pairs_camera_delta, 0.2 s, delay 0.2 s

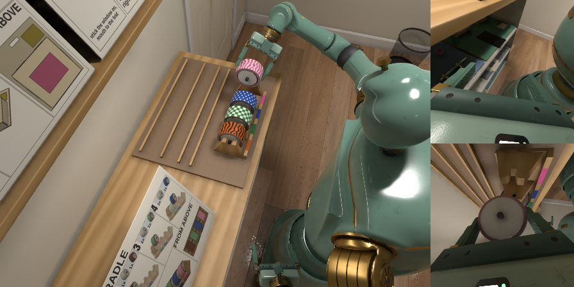R 127 -264 1092, -49 81 32, 87 45 19, 93. L 185 343 987, -3 -52 85, 100 0 3, 110. Camera 1823, -1 -51 -86

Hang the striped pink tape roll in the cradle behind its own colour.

R: position x=+5 y=+13 z=+20 rotation rx=+0.0 ry=-0.1 rz=+0.0 grip=-10 | L: position x=+0 y=+0 z=+0
